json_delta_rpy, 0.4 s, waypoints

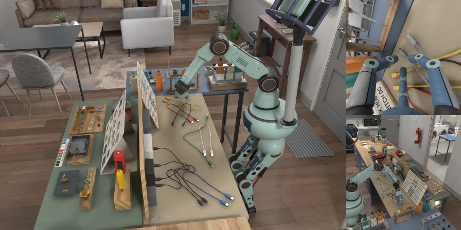R 463 -280 912, -9 -72 -68, 9 68 -73, 27, tips 0 -21 146, 18 11 147, -19 10 147. Base. Camera 707 1479 1965, -8 -82 -57, -99 11 -2

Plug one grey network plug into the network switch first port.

{"arm": {"position": {"x": -1.4, "y": -26.8, "z": -7.0}, "rotation": {"roll": -0.2, "pitch": 0.0, "yaw": -0.2}, "grip": 0.20, "thumb": {"thumb_x": 0.0, "thumb_y": -1.0, "thumb_z": 0.0}, "index": {"index_x": 1.0, "index_y": 0.0, "index_z": 0.0}, "middle": {"middle_x": 0.0, "middle_y": 1.0, "middle_z": 0.0}}}
